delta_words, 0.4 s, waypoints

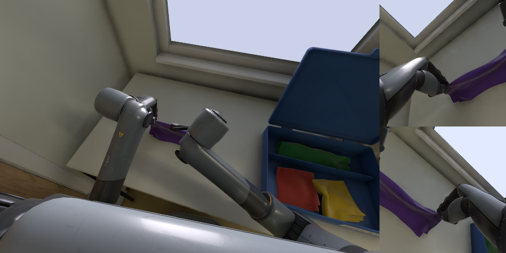R 57 498 317, 1 100 4, 26 -4 96, 0, tips 15 38 124, 24 48 124, 6 49 125, -13 48 121. L -142 496 372, 1 100 3, -26 3 -97, 0, tips 16 -37 125, 24 -50 125, 6 -51 125, -13 -47 121. Base. Head 10 56. Camera 1399, 0 83 56, 100 0 0

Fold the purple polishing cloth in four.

R right 5 down 20 away 20 tipnear 2 tipleft 1t505528488i499485493m500492496r500500500 L right 5 down 20 away 20 tipnear 2 tipleft 1t504469486i498518492m500509495r500499500 B500500500 E498501
